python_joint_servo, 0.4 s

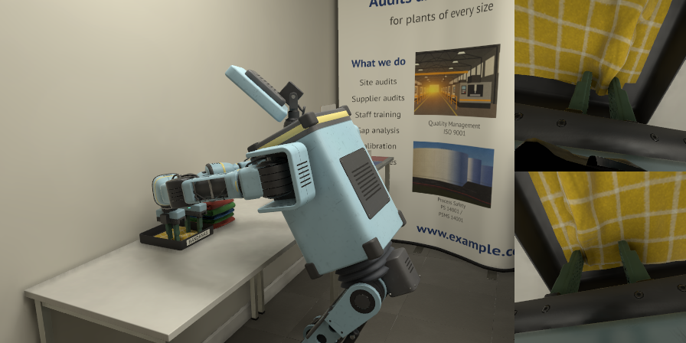R joints 105 7 -89 53 81 -81 -44, 623 -57 19, 0 2 -100, 100 1 0, 49. L joints 107 8 -91 51 86 -80 -47, 628 65 26, -1 -5 -100, -100 1 1, 24. Torso joints 396. Base. Camera -530 1356 616, 50 -85 -19, -87 -50 -4
right.servo_j([1.830, 0.118, -1.547, 0.916, 1.410, -1.416, -0.770])
right.gripper.move(0.049)
left.servo_j([1.862, 0.132, -1.585, 0.894, 1.494, -1.397, -0.812])
left.gripper.move(0.024)
torso.move(0.396)
base.move(0.000, 0.000, 0.000)

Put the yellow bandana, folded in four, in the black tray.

right.servo_j([1.829, 0.118, -1.548, 0.917, 1.408, -1.414, -0.770])
left.servo_j([1.862, 0.132, -1.585, 0.895, 1.493, -1.397, -0.812])
left.gripper.move(0.018)
